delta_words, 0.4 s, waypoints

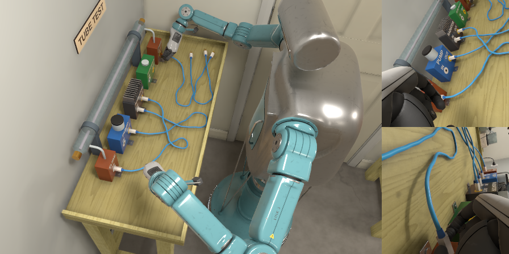R -70 1080 1168, -54 84 4, -8 0 -100, 3, tips 19 34 106, 18 58 108, 6 45 63. L -56 932 441, 0 100 0, 52 0 -85, 15, tips 17 -26 107, 17 -69 107, 6 -43 74. Base. Camera 1108, 4 81 58, 100 -5 0

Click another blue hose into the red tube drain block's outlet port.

R left 13 up 4 away 3 tipaway 0 close 3t500507497i502492496m500500501 L right 0t500501500i500500500m500500500 B500500500
